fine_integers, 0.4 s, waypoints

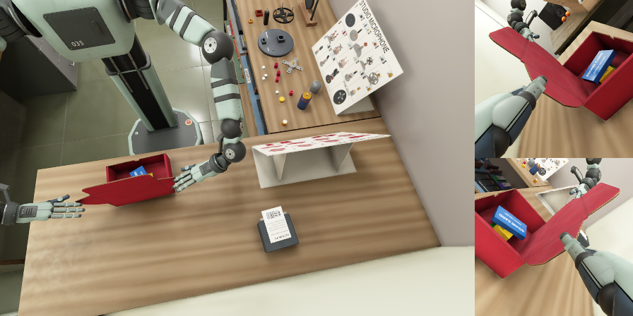R 588 -229 947, 2 20 -98, 13 97 20, 24, tips 48 87 62, 22 119 84, 4 127 88, -15 122 82. L 584 231 948, 4 -21 -98, -14 97 -22, 25, tips 46 -87 63, 23 -121 81, 4 -129 86, -15 -122 82. Base. Camera 845 293 1754, -35 10 -93, 25 97 2
58760,-22928,94688,2138,31101,3176,2355,4798,8670,6235,2196,11889,8365,363,12680,8845,-1486,12225,8164,58369,23075,94790,-2309,30928,-3387,2516,4623,-8705,6284,2258,-12092,8112,367,-12871,8570,-1474,-12169,8164,0,0,0

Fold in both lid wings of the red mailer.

59112,-19940,93762,2300,31041,3157,2312,4566,8780,6237,2231,12058,8108,362,12909,8495,-1487,12342,8068,58667,20014,93710,-2293,30932,-3253,2522,4722,-8630,6334,2240,-11989,8113,376,-12875,8564,-1526,-12148,8174,10,38,0
